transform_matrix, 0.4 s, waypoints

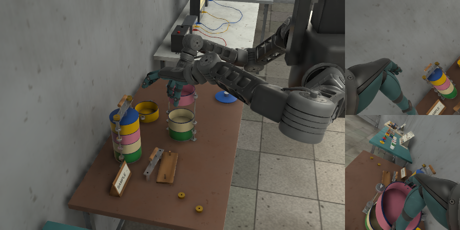R 505 -217 256, 0 -1 -100, 53 85 -1, 96, tips 16 -24 118, 22 110 121, 4 110 123, -12 106 122. L 550 158 475, 41 -8 -91, -82 40 -41, 96, tips 15 12 123, 21 -106 124, 4 -106 125, -13 -107 122. Base. Camera 430 1193 1125, 7 -81 -58, -100 -8 -1
right matrix: -0.850 0.527 0.004 0.505 0.527 0.850 -0.009 -0.217 -0.008 -0.005 -1.000 0.256; gripper: 0.096; thumb: 0.016 -0.024 0.118; index: 0.022 0.110 0.121; middle: 0.004 0.110 0.123; ring: -0.012 0.106 0.122
left matrix: -0.394 -0.820 0.414 0.550 -0.913 0.401 -0.076 0.158 -0.103 -0.408 -0.907 0.475; gripper: 0.096; thumb: 0.015 0.012 0.123; index: 0.021 -0.106 0.124; middle: 0.004 -0.106 0.125; ring: -0.013 -0.107 0.122
base: 0.000 0.000 0.000

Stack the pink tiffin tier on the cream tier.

right matrix: -0.852 0.524 -0.001 0.505 0.524 0.852 -0.011 -0.217 -0.005 -0.010 -1.000 0.250; thumb: 0.012 0.001 0.124; index: 0.020 0.084 0.126; middle: 0.005 0.093 0.125; ring: -0.011 0.097 0.124
left matrix: -0.392 -0.822 0.413 0.550 -0.915 0.397 -0.076 0.157 -0.101 -0.408 -0.908 0.475
